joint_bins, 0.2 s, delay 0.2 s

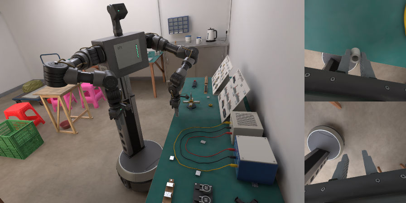R joints 97 51 -116 124 -71 -7 -54, 415 -333 217, 0 0 -100, 56 -83 0, 33. L joints 73 18 -113 99 -64 -21 20, 428 135 58, 1 0 -100, 51 -86 1, 23. Torso joints 876. Base. Camera 1200 -705 780, -69 55 -46, 67 73 -13

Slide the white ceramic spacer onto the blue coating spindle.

128 128 128 128 128 128 128 77 151 138 123 153 127 141 141 0 128 128 128 128
